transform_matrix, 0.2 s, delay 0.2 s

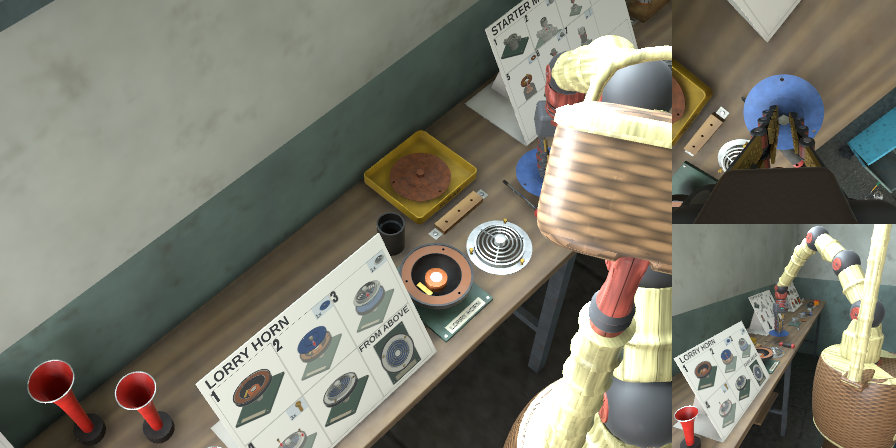R 662 -224 89, 1 -1 -100, -35 -93 0, 17. Base. Camera -312 505 1552, 56 -14 -82, -34 -94 -7
matrix: 0.935 -0.355 0.012 0.662 -0.355 -0.935 -0.008 -0.224 0.015 0.003 -1.000 0.089; gripper: 0.017
base: 0.000 0.000 0.000

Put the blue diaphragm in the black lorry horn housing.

matrix: 0.903 -0.429 0.002 0.620 -0.429 -0.903 -0.005 -0.131 0.004 0.003 -1.000 0.120; gripper: 0.000
